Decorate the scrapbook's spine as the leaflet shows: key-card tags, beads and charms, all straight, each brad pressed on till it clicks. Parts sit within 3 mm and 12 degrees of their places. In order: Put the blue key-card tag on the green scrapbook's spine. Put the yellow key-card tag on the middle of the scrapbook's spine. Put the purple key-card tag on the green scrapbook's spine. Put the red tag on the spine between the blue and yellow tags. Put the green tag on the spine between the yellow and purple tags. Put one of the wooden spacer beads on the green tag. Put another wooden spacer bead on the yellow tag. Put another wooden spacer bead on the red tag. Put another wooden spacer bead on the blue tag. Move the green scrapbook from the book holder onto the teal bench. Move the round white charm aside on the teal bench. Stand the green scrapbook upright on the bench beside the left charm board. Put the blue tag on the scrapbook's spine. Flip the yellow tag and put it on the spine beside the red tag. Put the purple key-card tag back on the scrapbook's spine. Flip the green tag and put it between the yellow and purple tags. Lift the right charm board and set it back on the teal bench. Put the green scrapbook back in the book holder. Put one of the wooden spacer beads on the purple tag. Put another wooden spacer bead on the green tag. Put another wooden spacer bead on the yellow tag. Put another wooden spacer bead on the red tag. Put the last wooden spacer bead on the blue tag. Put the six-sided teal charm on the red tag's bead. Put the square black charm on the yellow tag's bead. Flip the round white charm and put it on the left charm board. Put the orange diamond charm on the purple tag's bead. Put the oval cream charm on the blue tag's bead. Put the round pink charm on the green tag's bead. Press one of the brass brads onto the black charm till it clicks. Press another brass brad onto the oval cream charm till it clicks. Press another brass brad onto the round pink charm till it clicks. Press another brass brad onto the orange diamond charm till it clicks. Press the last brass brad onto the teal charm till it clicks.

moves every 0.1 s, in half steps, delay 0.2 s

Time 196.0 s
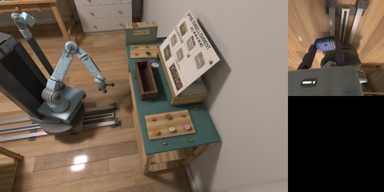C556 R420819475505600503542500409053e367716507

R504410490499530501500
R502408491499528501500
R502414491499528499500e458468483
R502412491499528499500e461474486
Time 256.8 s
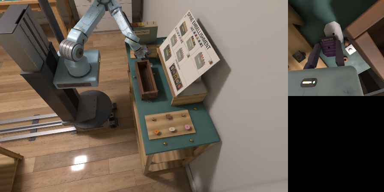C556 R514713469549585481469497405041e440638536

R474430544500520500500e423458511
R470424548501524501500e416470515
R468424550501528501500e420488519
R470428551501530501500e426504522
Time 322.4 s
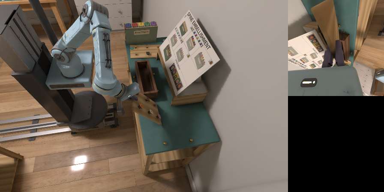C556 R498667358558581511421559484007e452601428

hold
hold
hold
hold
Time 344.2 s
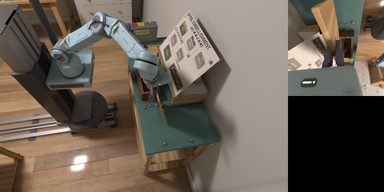C556 R523654363526596505406527481007e461612425

R501500501500500497500
R506504505500500492500
R509506508499502489500
R508506512502502489500
R500506527502500489500
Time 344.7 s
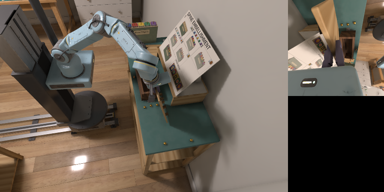C556 R524655364530595505407531481007e461611427

R484504547502500489500
R473504568502500489500e481462577
R467506578502500489500
R465508582502500489500
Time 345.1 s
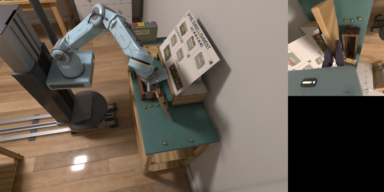C556 R523656371538592506409539482007e459607434

R464508587502498489500
R467508584502498489500
R468510585502500489500
R468508585504500490500e452470562
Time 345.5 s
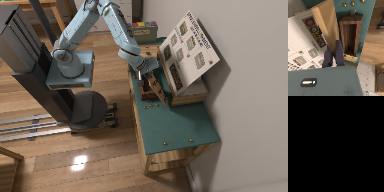C556 R515658389546588507413547482007e452598452

R468510585504500490500
R475514572504500487500
R484520556505500480500
R496530537507498474500
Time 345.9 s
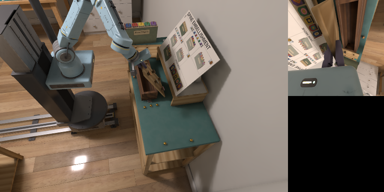C556 R509661408553584509417554484007e441591466

R505540524507498469500
R513548515507500466500e523510483
R518552513507500466500e542524484
R519552512506500470500
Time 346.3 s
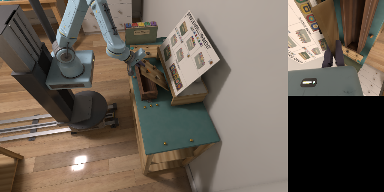C556 R508668416569571513431571486007e436588467

R516544509505500474500
R509536508503500481500
R500532506502500489500
R493524510501500493500
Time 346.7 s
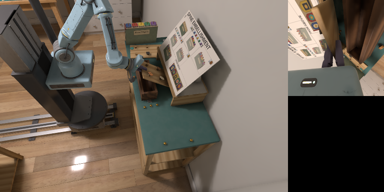C556 R512679418583554515447584489007e445594464

R492512515501500496500
R494506522501500496500
R494504522501500496500
R491504522501500496500
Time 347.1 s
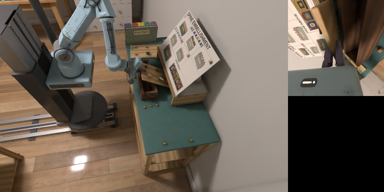C556 R511684421585550515451586490007e449597463

R492504520501500496500
R496502516501500496500
R498500509
hold
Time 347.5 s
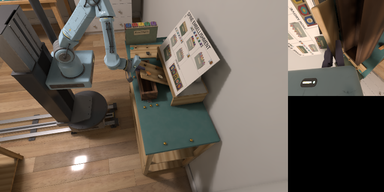C556 R509685425586548516452587491007e448596465

hold
hold
R496500507500500497500
R494502516500500494500
R495500520502500491500
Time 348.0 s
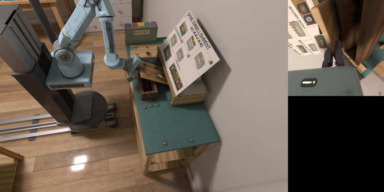C556 R509685426586548516453588491007e448596465

R498500520502500491500e503504508
R500504530501498490500e506510517
R505514545502498489500
R509518552502500489500
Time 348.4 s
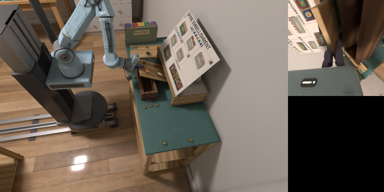C556 R508685430589543516457590492007e448597467

R511518553502500489500
R511518553502500489500
R511516548502500491500
R510508536501498499500
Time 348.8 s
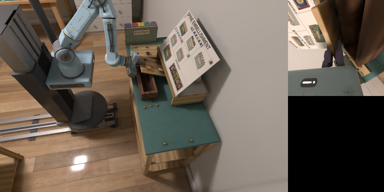C556 R510689442592536517465593493007e450600472

R511500524500498503500
R510496512499500507500
R507494507498500511500
R497484500498500511500
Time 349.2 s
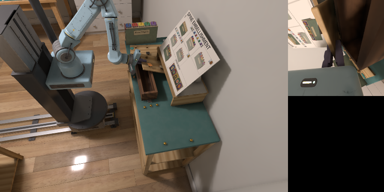C556 R513691449591537517464593493007e451602477

R486476498498500511500
R477468495496500513500
R476462497496500516500
R477458498497500519500e433452490
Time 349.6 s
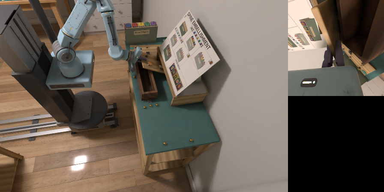C556 R511688449587547516454588491007e444597478

R483458498498500520500
R489460498497500521500
R491458498495500523500e434458453
R494464500497500519500e447468451
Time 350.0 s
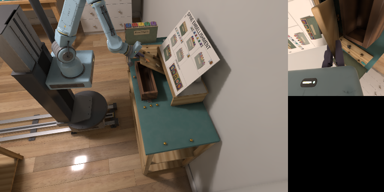C556 R507679448577562515440579488007e430587476

R496470499496500516500e461478462
R497474500498500514500e474486479
R499474501498498514500e481492491
R501474501496498516500e486496503
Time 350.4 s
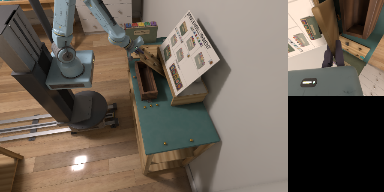C556 R506672448567573512428568486007e418579466

R503476500496500516500e494502516
R503474500496500516500
R504472501495500520500
R506470503495502523500
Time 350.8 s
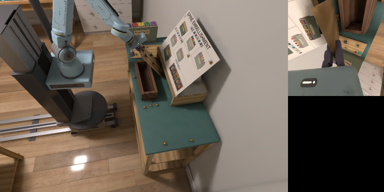C556 R506667448557582511420558484007e415579468

R506476503495502520500
R506482500498500514500
R506482500499500507500
R506480500
